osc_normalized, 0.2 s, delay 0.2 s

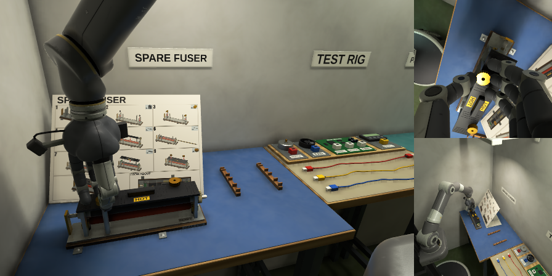R 498 452 118, 0 0 -100, 92 39 0, 23, tips 0 -24 176, 30 16 177, 0 22 178, -30 15 177. Camera 31 351 440, 89 -23 -39, -24 -97 3

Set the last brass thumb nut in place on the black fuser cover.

[-0.003, 0.002, 0.000, 0.000, 0.004, -0.695, 0.90, 0.000, 0.000, 0.000, 0.000, 0.000, 0.000, 0.000, 0.000, 0.000, 0.000, 0.000, 0.000]
